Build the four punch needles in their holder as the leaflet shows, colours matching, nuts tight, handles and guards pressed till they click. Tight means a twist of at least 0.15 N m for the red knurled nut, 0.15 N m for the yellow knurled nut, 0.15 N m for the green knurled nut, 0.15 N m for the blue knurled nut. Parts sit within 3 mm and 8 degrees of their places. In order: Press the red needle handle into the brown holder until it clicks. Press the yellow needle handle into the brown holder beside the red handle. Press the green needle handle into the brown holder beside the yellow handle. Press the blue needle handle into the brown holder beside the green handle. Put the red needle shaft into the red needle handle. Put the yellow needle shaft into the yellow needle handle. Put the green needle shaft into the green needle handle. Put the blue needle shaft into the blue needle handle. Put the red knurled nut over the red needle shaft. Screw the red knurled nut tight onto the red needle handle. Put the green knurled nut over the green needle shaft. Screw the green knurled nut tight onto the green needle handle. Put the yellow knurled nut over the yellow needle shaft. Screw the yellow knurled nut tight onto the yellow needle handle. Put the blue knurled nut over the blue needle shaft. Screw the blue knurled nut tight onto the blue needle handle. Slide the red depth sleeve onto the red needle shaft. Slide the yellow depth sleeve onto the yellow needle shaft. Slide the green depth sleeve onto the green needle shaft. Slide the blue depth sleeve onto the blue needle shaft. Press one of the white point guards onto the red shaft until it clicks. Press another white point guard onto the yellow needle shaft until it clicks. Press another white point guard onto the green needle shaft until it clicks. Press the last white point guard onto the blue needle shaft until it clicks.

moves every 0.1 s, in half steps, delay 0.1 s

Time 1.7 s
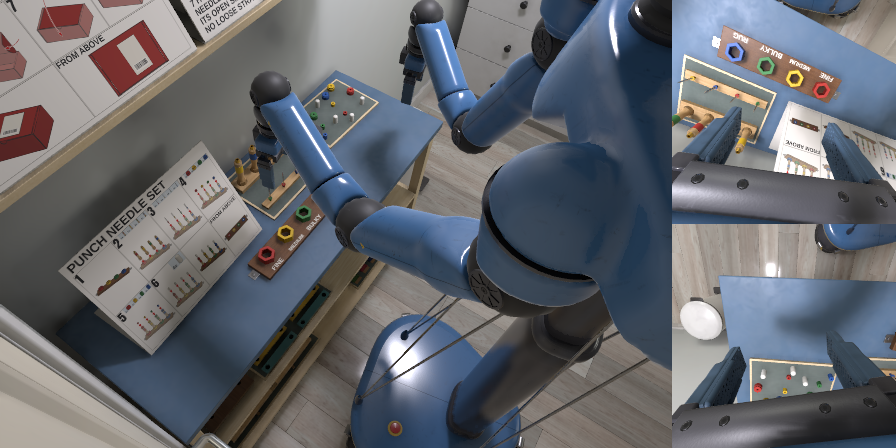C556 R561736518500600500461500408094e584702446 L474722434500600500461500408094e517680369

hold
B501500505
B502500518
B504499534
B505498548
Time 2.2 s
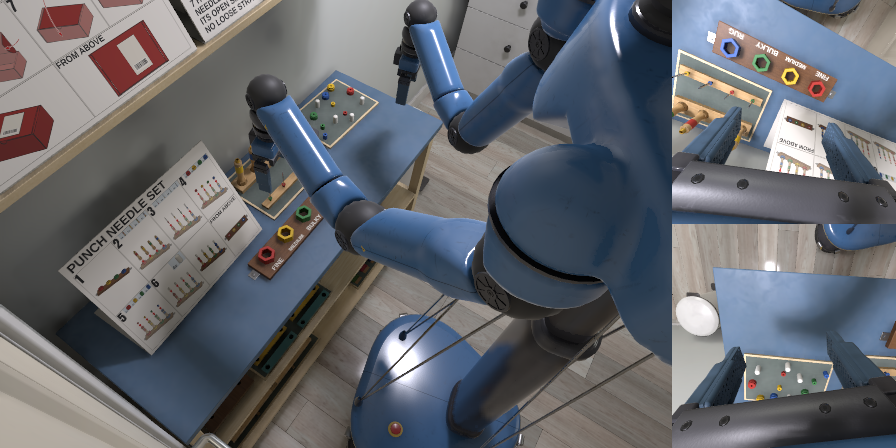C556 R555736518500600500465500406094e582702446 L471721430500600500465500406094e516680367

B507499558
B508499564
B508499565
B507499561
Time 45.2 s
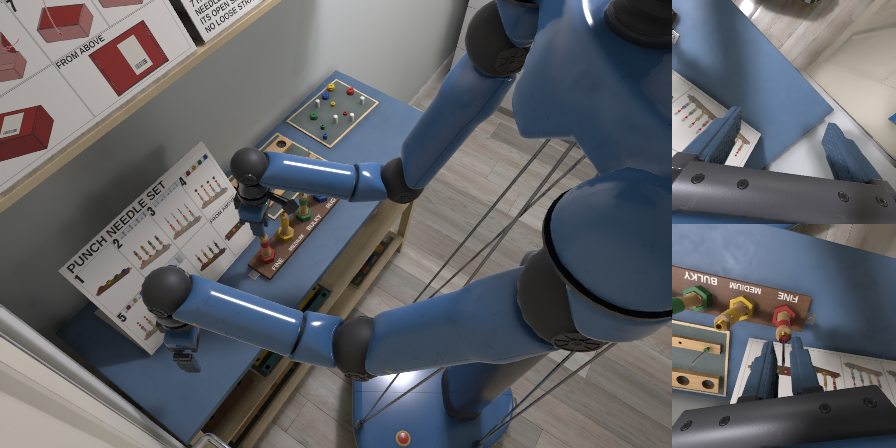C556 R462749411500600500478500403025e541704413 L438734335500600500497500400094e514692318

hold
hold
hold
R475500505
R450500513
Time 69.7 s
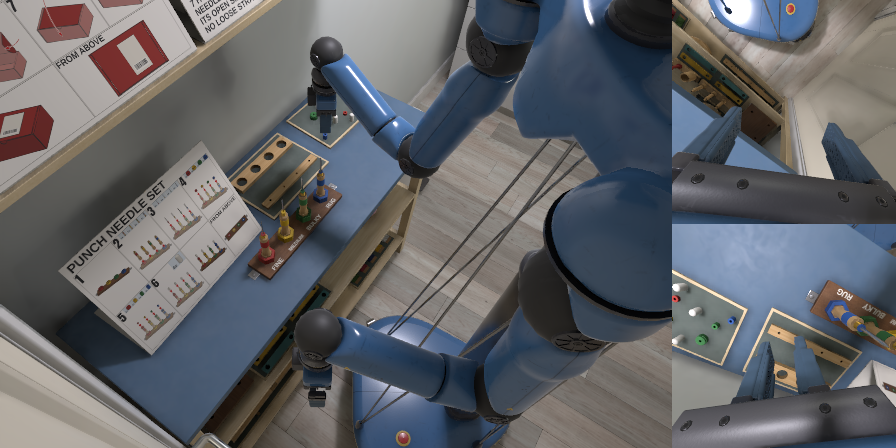C556 R501741487500600500502500400026e552705431 L497744322500600500497500400094e572708304

hold
B499498500
B496494500
B492488501
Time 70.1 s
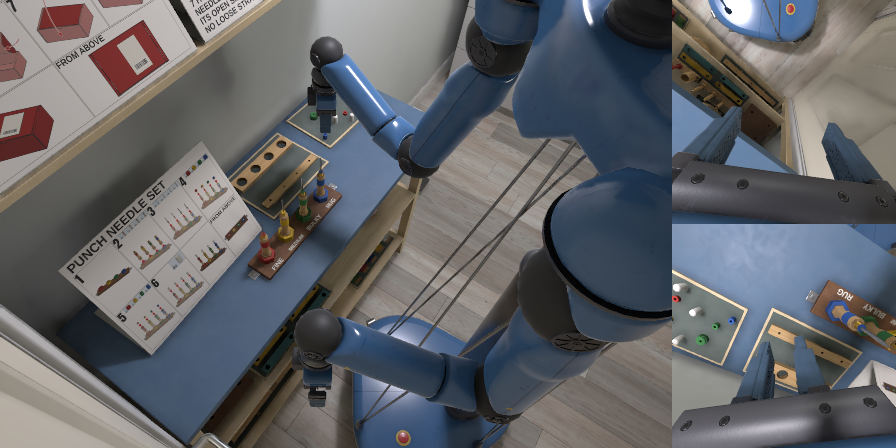C556 R501741488500600500502500400026e553705431 L497744322500600500497500400094e572708305

B487482501
B484476500
B481471500
B478467501
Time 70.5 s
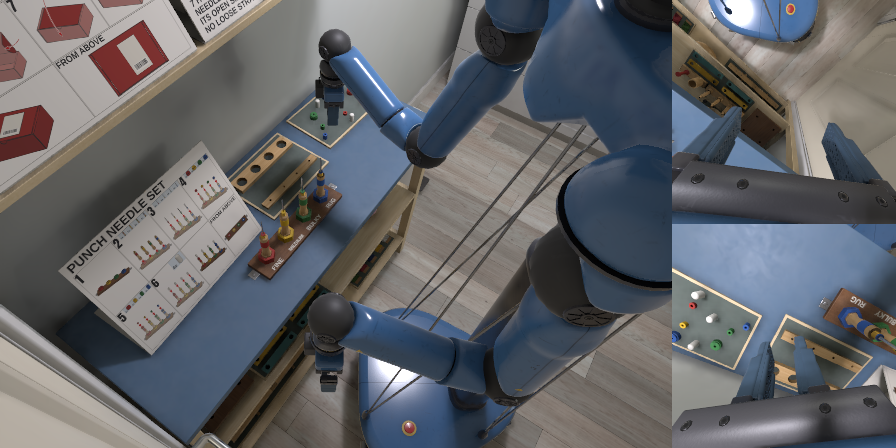C556 R507741496500600500502500400026e558705438 L503744330500600500497500400094e577708312

B476465501
B476464501
B476463501
B476464501
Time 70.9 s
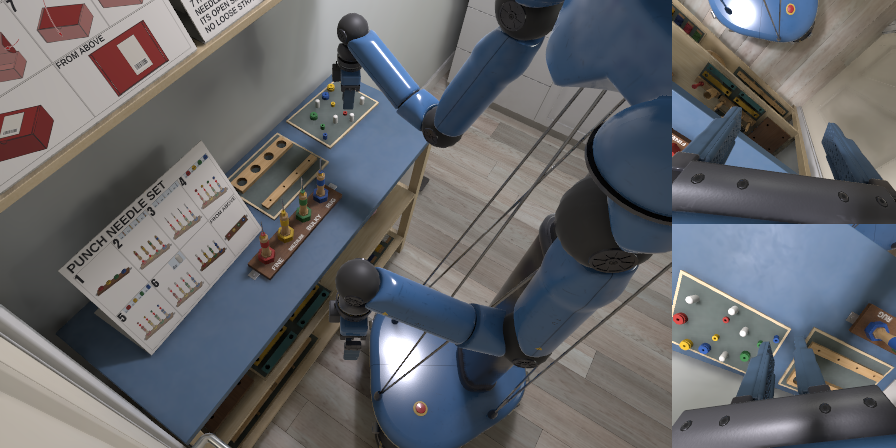C556 R518741512500600500503500400026e568705453 L515744346500600500498500400094e588708327

B477466501
B479469500
B481472500
B484477501
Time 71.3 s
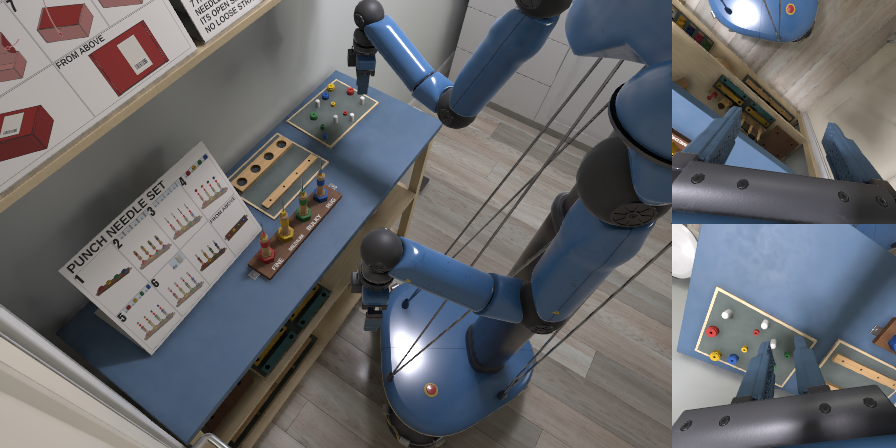C556 R528741527500600500503500400026e579705468 L525744361500600500498500400094e599708342

B489483501
B493489500
hold
hold
